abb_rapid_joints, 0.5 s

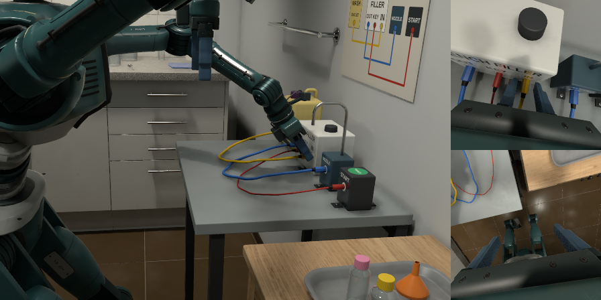R joints 126 36 -90 113 -55 97 -101, 336 -107 328, 0 0 -100, 0 -100 0, 110. L joints 94 29 -118 75 66 -44 65, 667 193 57, 58 1 -82, 2 -100 0, 33. Torso joints 379. Base. Camera 229 -967 452, 17 94 -31, 98 -17 4
T_ROB_R: MoveAbsJ [125.7,36.0,-90.4,112.9,-55.2,97.2,-100.9], vmax, fine, tool0;
T_ROB_R: g_MoveTo 110.0;
T_ROB_L: MoveAbsJ [94.4,28.7,-118.4,74.7,66.5,-44.4,64.5], vmax, fine, tool0;
T_ROB_L: g_MoveTo 33.3;
Set_torso [378.6];
Set_base [0.0,0.0,0.0];

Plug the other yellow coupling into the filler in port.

T_ROB_L: MoveAbsJ [98.6,33.1,-117.9,84.6,64.5,-48.8,68.3], vmax, fine, tool0;
Set_base [0.2,0.1,0.0];
